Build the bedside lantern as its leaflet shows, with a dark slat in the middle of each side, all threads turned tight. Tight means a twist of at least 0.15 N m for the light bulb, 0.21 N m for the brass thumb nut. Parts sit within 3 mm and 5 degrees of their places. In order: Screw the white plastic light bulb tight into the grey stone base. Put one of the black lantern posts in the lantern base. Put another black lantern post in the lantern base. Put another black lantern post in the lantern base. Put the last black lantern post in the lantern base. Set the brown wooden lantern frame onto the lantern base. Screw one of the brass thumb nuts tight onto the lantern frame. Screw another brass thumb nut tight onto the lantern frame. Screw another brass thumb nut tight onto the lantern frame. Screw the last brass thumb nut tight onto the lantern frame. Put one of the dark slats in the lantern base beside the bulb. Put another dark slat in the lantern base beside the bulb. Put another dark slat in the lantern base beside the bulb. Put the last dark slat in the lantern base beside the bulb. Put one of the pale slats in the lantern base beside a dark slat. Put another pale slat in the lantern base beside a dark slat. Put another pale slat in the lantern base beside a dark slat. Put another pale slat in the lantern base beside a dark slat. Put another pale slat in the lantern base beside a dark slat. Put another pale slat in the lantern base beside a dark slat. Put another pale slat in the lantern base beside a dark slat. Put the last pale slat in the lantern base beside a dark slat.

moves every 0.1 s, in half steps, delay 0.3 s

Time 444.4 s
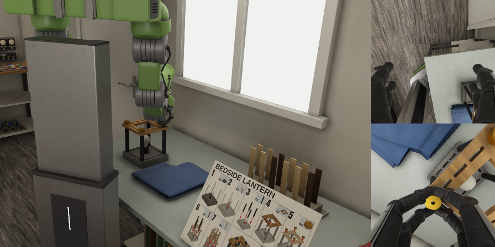C520 R476651682500600500405500530000t519494646i518506645m482507646r482495646e470611608 L348617710501600500585500553126t518574647i518426647m482426647r482574647e364582640

R500498497500604500500
R500498497500604500500
R502498496500604500500
R502498496500604500500
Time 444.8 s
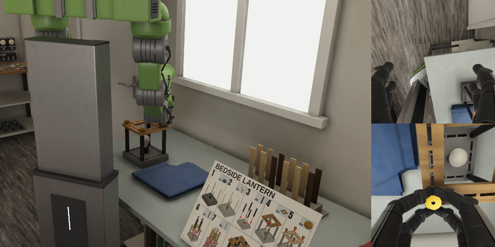C520 R476651682500600500445500584000t519494646i518506645m482507646r482496646e471613609 L349617710501600500585500553126t518574647i518426647m482426647r482574647e364582640

R500498497500604500500
R500498497501602502500
R502498496501602502500
R502498496500596500500
